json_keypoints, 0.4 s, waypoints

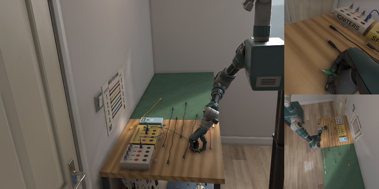R 347 51 -5, -13 32 -94, 93 37 0, 0, tips 18 35 105, 19 56 107, 6 43 71, -10 40 63, -21 39 56. Base. Camera 318 1413 851, 21 -91 -34, -98 -20 -8
{"arm": {"points": [362.8, 12.6, 107.6, 338.0, 47.3, -5.0, 356.6, 54.6, -5.0], "thumb": [17.9, 35.1, 105.1], "index": [19.1, 56.0, 106.8], "middle": [6.5, 43.4, 70.8], "ring": [-9.8, 40.1, 62.9], "little": [-20.9, 39.2, 56.4]}, "base": [0.0, 0.0, 0.000]}

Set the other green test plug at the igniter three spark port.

{"arm": {"points": [362.6, 12.0, 110.0, 337.7, 46.8, -2.5, 356.3, 54.1, -2.6], "thumb": [18.8, 38.9, 103.7], "index": [19.8, 52.0, 105.5], "middle": [6.5, 43.5, 65.7], "ring": [-9.8, 41.2, 58.9], "little": [-20.1, 40.0, 54.0]}}
